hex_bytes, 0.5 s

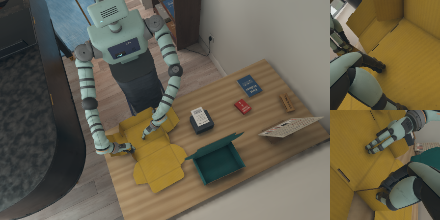R -345 1187 236, 14 95 -28, 92 -2 39, 0, tips 13 36 102, 17 46 104, 4 47 104. L -238 1236 362, -2 100 -3, 82 3 57, 79, tips 13 5 103, 17 -86 105, 4 -86 106. Base. Camera 1250, -10 92 39, 99 11 0

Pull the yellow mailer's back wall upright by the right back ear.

98180C78680C8317FFFFF8008008008008008008008008008007FB7FF8008008000438008008008008008007F67F47F3800800800
